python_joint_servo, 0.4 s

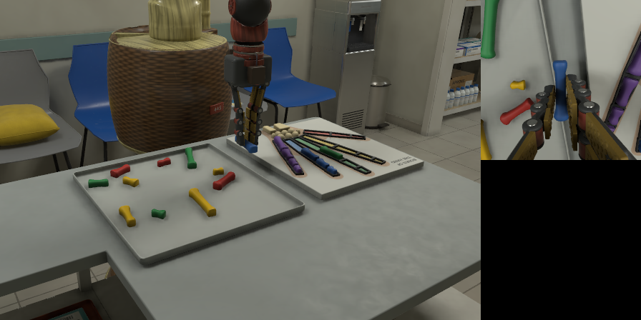R joints 28 20 37 91 -1 31 -4, 517 -260 900, 1 -1 -100, 40 91 -1, 13. Torso joints 278. Base. Camera 1137 -1062 1289, -57 72 -40, 78 63 2
arm.servo_j([0.489, 0.346, 0.650, 1.580, -0.014, 0.546, -0.062])
arm.gripper.move(0.013)
torso.move(0.278)
base.move(0.000, 0.000, 0.000)

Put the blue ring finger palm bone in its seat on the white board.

arm.servo_j([0.314, 0.320, 0.672, 1.622, 0.005, 0.516, 0.122])
arm.gripper.move(0.000)
